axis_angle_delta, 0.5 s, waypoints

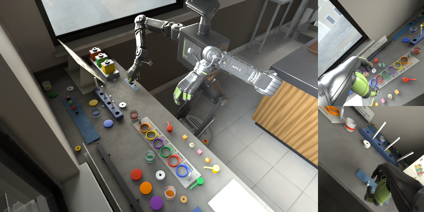R 405 -235 30, 0 -1 -100, 97 24 0, 14, tips 17 27 106, 17 67 108, 6 44 74, -10 40 66, -21 39 60. L 425 328 347, -1 0 -100, -100 0 1, 58, tips 15 -11 124, 24 -83 125, 7 -83 125, -10 -40 66, -22 -39 60. Base. Camera 872 785 962, -38 -57 -73, -83 55 1

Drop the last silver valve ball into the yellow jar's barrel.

right position: 0.1 -0.2 -0.8; gripper: 1.4; thumb: 0.0 -0.1 0.0; index: 0.0 0.0 0.0; middle: 0.0 0.0 0.0; little: 0.0 0.0 0.0
left position: 0.0 0.0 0.0; gripper: 5.8; thumb: 0.0 -0.1 0.0; index: 0.0 0.0 0.0; middle: 0.0 0.1 0.0; ring: 0.0 0.0 0.0; little: 0.0 0.0 0.0
base: 0.0 0.0 0.0
